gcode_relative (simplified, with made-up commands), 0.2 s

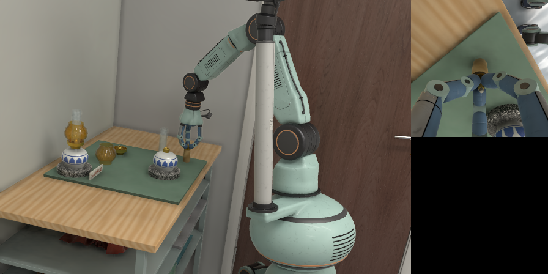R 404 79 77, 0 0 -100, -87 50 0, 4, tips 0 -7 146, 10 6 144, -10 6 144. Base. Camera -903 1182 640, 71 -64 -29, -64 -76 12

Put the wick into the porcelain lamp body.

G91 G1 X0.0 Y0.0 Z0.0 A0.0 B0.0 C0.0 S0.0
M100 (thumb) 0.0 2.1 -0.6
M100 (index) -2.1 -1.6 0.0
M100 (middle) 1.5 -1.2 -1.0
